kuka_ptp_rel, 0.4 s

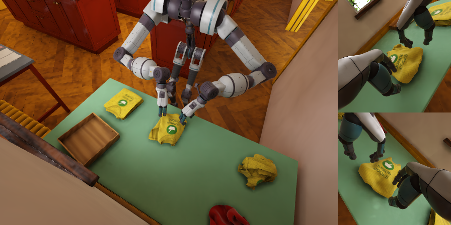R joints 74 20 -69 110 28 -83 51, 641 138 73, 0 0 -100, 91 42 0, 45, tips 21 25 153, 30 90 155, 6 91 155. L joints 42 63 -30 120 54 -60 17, 624 310 74, 1 1 -100, -91 42 0, 46, tips 22 -25 153, 30 -91 155, 6 -91 154. Torso joints 484. Base. Camera 1206 466 974, -51 -26 -82, -48 88 2

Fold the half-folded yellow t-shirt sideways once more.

R: PTP_REL {A1 -0.19, A2 -0.34, A3 -0.16, A4 -0.47, A5 -0.34, A6 0.23, A7 0.00}
R: GRIP(44.7)
L: PTP_REL {A1 -0.34, A2 -0.17, A3 -0.15, A4 0.16, A5 -0.56, A6 0.16, A7 0.30}
